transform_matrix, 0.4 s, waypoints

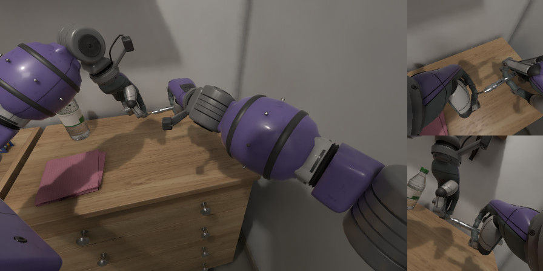R 551 357 155, 28 49 -83, 52 65 56, 1, tips 18 34 107, 20 55 109, 6 45 62, -10 43 56. L 484 410 136, -9 -55 -83, -68 -57 46, 0, tips 17 -39 106, 20 -51 108, 6 -44 68, -10 -42 59. Camera 179 43 454, 66 39 -64, 51 -86 0
right matrix: -0.808 0.515 0.285 0.551 0.585 0.648 0.487 0.357 0.067 0.560 -0.826 0.155; gripper: 0.001; thumb: 0.018 0.034 0.107; index: 0.020 0.055 0.109; middle: 0.006 0.045 0.062; ring: -0.010 0.043 0.056
left matrix: 0.729 -0.678 -0.090 0.484 -0.602 -0.575 -0.554 0.410 0.324 0.458 -0.828 0.136; gripper: 0.000; thumb: 0.017 -0.039 0.106; index: 0.020 -0.051 0.108; middle: 0.006 -0.044 0.068; ring: -0.010 -0.042 0.059

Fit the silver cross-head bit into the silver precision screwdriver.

right matrix: -0.808 0.515 0.285 0.551 0.585 0.648 0.487 0.357 0.066 0.560 -0.826 0.156; gripper: 0.000; thumb: 0.019 0.042 0.103; index: 0.021 0.046 0.102
left matrix: 0.719 -0.693 -0.063 0.485 -0.609 -0.583 -0.538 0.408 0.336 0.425 -0.840 0.137; thumb: 0.020 -0.043 0.104; index: 0.020 -0.046 0.105
